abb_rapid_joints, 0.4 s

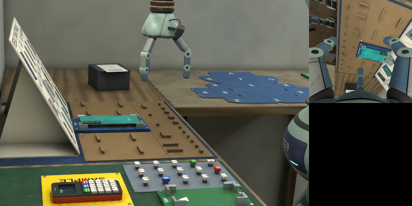R joints -1 14 106 2 53 8, 443 11 168, -1 3 -100, 99 -15 -2, 119, tips 0 -68 147, 59 34 146, -59 34 147. Torso joints 274. Base. Camera 622 1274 435, -13 -96 -26, -99 12 6
MoveAbsJ [-0.5,13.9,105.7,2.0,53.2,7.9], vmax, fine, tool0;
g_MoveTo 119.3;
Set_thumb [0.0,-67.7,146.7];
Set_index [58.6,33.5,146.3];
Set_middle [-58.7,33.9,146.9];
Set_torso [274.0];
Set_base [0.0,0.0,0.0];

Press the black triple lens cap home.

MoveAbsJ [-1.8,7.1,112.3,-0.4,53.1,10.7], vmax, fine, tool0;
g_MoveTo 119.9;
Set_thumb [0.0,-67.7,146.6];
Set_index [58.9,33.7,146.2];
Set_middle [-59.2,34.0,146.8];
